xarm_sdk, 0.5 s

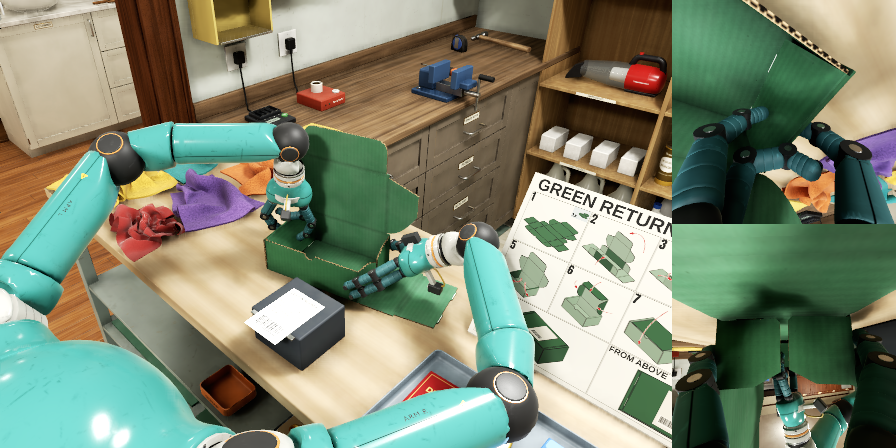R 624 -106 898, -2 85 -53, -100 -3 -1, 126, tips 0 -80 143, 12 79 144, -12 81 143. L 627 93 919, 16 20 -97, -45 89 10, 2, tips 0 18 141, 12 -25 147, -12 21 98. Base. Camera -128 -489 1555, 71 44 -55, 51 -86 -2
right.set_servo_cartesian([623.5, -105.9, 898.1, -179.1, 58.1, -87.6])
right.set_gripper_position(850)
right.move_thumb(0.0, -80.2, 142.9)
right.move_index(11.5, 78.9, 144.2)
right.move_middle(-11.5, 81.2, 142.9)
left.set_servo_cartesian([627.1, 93.3, 918.7, 173.9, 13.3, -154.3])
left.set_gripper_position(15)
left.move_thumb(0.0, 17.5, 141.0)
left.move_index(11.5, -24.9, 147.2)
left.move_middle(-11.5, 21.1, 97.8)
base.move(0.0, 0.0, 0.0)

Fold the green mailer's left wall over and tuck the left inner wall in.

right.set_servo_cartesian([623.5, -105.5, 898.1, -179.0, 58.1, -87.4])
right.move_thumb(0.0, -76.2, 144.6)
right.move_index(11.5, 76.0, 145.5)
right.move_middle(-11.5, 78.1, 143.9)
left.set_servo_cartesian([627.1, 92.9, 917.2, 173.8, 13.2, -154.3])
left.set_gripper_position(11)
left.move_thumb(0.0, 24.3, 137.3)
left.move_index(11.5, -10.8, 145.1)
left.move_middle(-11.5, 21.7, 98.3)
